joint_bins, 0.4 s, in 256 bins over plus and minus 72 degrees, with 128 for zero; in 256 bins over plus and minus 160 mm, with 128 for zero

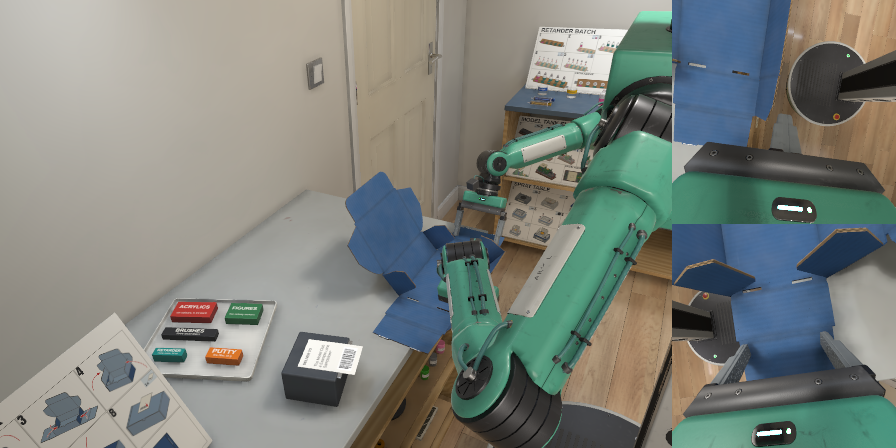R joints 19 50 -51 108 66 -62 131, 432 -197 838, 1 45 -89, 100 -2 0, 104. L joints 18 59 -62 131 50 -65 151, 314 189 887, 1 -34 -94, -100 2 -2, 0. Torso joints 787. Base. Camera 63 1026 1649, 49 -71 -52, -85 -53 -7

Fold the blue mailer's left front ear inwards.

128 128 128 128 128 128 128 240 127 121 127 116 126 132 123 0 128 128 128 128
